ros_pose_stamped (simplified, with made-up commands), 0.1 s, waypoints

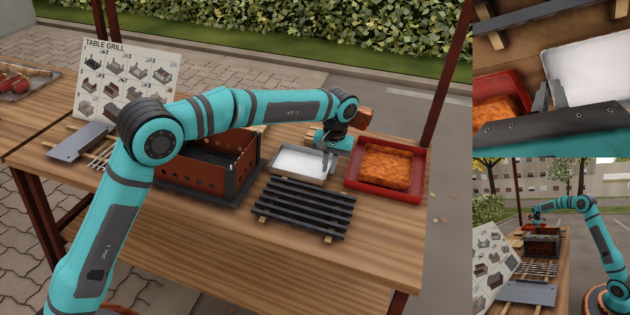R 853 -291 25, 0 0 -100, -28 96 0, 13. Base. Camera -106 -711 796, 62 52 -59, 64 -77 0
pose: {position: {x: 0.8531, y: -0.2910, z: 0.0246}, orientation: {x: -0.142, y: 0.990, z: 0.000, w: 0.001}}
gripper: {position: 0.0125}
base: {forward: 0.0000, left: 0.0000, turn_left: 0.000}

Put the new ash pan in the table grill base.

pose: {position: {x: 0.8527, y: -0.2910, z: 0.0218}, orientation: {x: -0.142, y: 0.990, z: 0.000, w: 0.002}}
base: {forward: 0.0002, left: 0.0000, turn_left: 0.000}
